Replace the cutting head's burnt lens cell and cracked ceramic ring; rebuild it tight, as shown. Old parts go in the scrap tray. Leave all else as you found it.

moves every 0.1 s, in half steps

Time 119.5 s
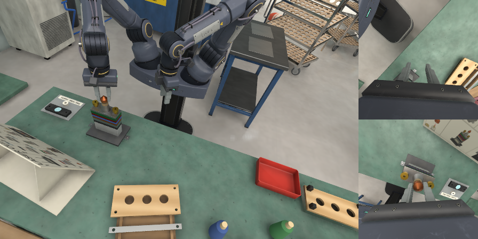C546 R447644402500600500401500485027e426563474 L507638406500600500537500407039e568548444

hold
R501500503500500500500
R501498503
R501490503
R501480503
R493476515500524500500
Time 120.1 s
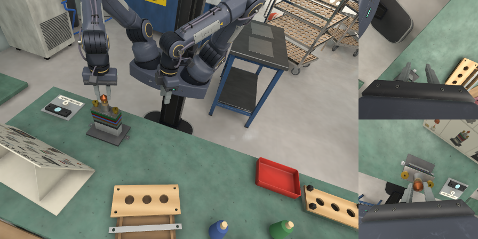C546 R447642402500600500401500486027e426562474 L507638406500600500537500407039e568548444

R480480532500558500500
R467500550500588500500 L485496502
R459524559500602500500 L462490500
R455544562500608500500 L434486500
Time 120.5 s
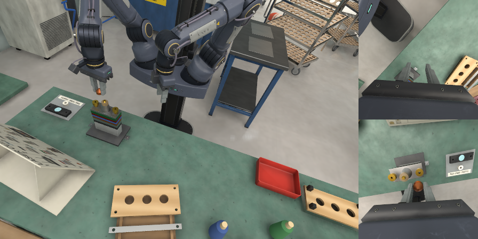C546 R440644412500600500413500550027e427557483 L501637405500600500537500407039e565549443

R459552559500610500500 L412484498
R461558556500612500500 L399482497
R463560553500612500500 L396482498
R467566550502614501500 L395484499
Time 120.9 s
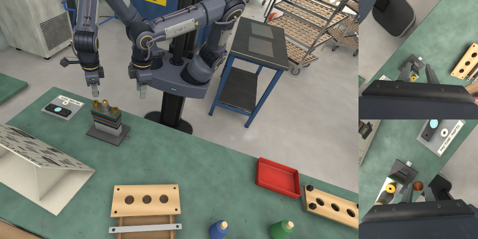C546 R431657423500600500476500597027e427554488 L480633404500600500537500407039e551553438

R470568545502612501500 L396486498
R476574539500612500500 L396490498
R479576534500610500500 L396496498
R482582529500614500500 L401504498
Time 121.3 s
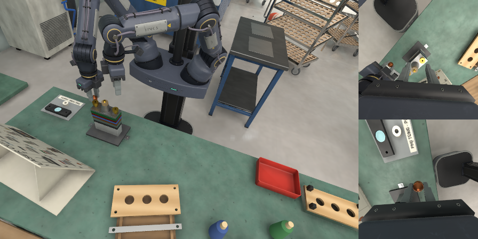C546 R426673431501600500555499584027e428556484 L458632404500600501537501407039e531562435

R486580522499610502500 L413516496
R493578515501596503500 L440524499
R498572508502572501500 L472528499
R501554503500542500500 L496518500
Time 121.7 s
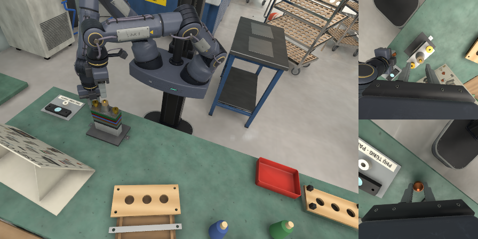C546 R424690434500600501594499535027e429562472 L447637403500600500537500407039e518571435

R503534502
R503516502
hold
R502500501500500500500
hold
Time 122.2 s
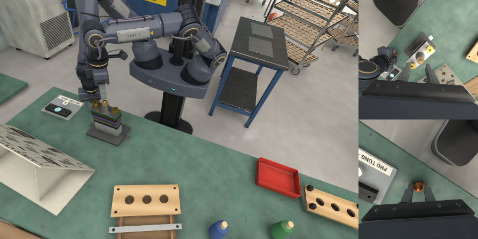C546 R424693434500600500595500532027e429565469 L447637403500600500537500407039e518571435

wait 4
L504498500
hold
hold
hold
R502502501500500500513
hold
